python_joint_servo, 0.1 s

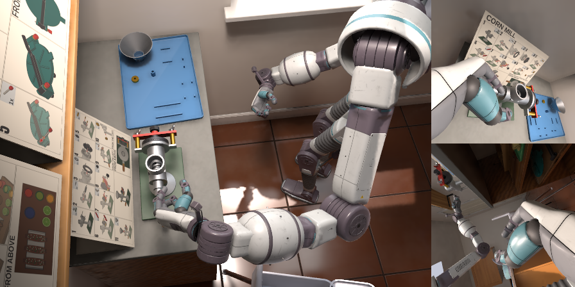R joints 11 6 -34 59 116 -94 21, 286 129 762, -60 42 68, 13 89 -43, 20, tips 21 30 153, 22 87 155, 8 54 93. L joints -16 40 65 99 88 -85 44, 355 731 1116, 47 -77 -43, -68 -63 38, 24, tips 21 -27 153, 22 -89 155, 8 -54 93. Torso joints 567. Base. Camera 56 1025 2225, 21 -39 -90, -87 -49 0
right.servo_j([0.198, 0.112, -0.599, 1.036, 2.016, -1.643, 0.373])
right.gripper.move(0.020)
right.move_thumb(0.021, 0.030, 0.153)
right.move_index(0.022, 0.087, 0.155)
right.move_middle(0.008, 0.054, 0.093)
left.servo_j([-0.276, 0.691, 1.142, 1.722, 1.538, -1.477, 0.759])
left.gripper.move(0.024)
left.move_thumb(0.021, -0.027, 0.153)
left.move_index(0.022, -0.089, 0.155)
left.move_middle(0.008, -0.054, 0.093)
torso.move(0.567)
base.move(0.000, 0.000, 0.000)

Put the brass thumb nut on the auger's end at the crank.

right.move_index(0.022, 0.087, 0.154)
left.servo_j([-0.277, 0.704, 1.104, 1.815, 1.501, -1.463, 0.819])
left.move_middle(0.008, -0.054, 0.092)
